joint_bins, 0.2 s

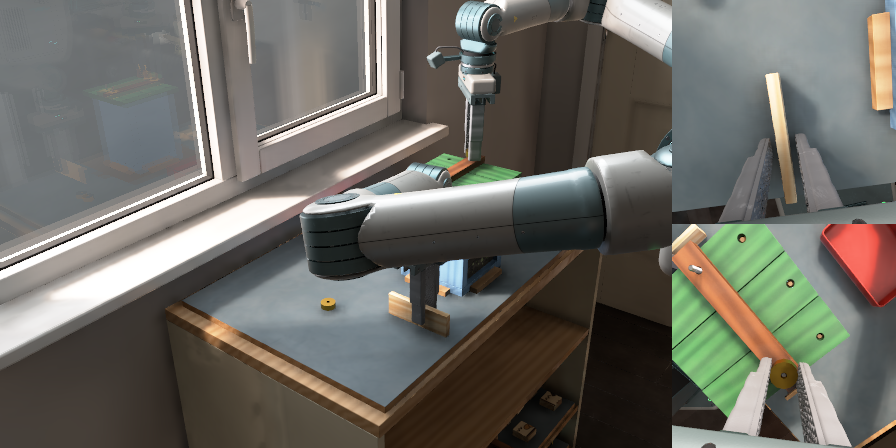R joints 105 38 -96 113 -79 88 -143, 548 -163 262, 0 0 -100, 60 -80 0, 29. L joints 81 33 -101 117 -104 79 -100, 503 117 47, 0 0 -100, -10 -99 0, 27. Torso joints 699. Base. Camera -33 1121 816, 52 -72 -45, -82 -57 -4

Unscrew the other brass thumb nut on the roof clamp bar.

133 128 122 128 130 124 190 77 128 128 128 128 128 128 128 53 128 128 128 128
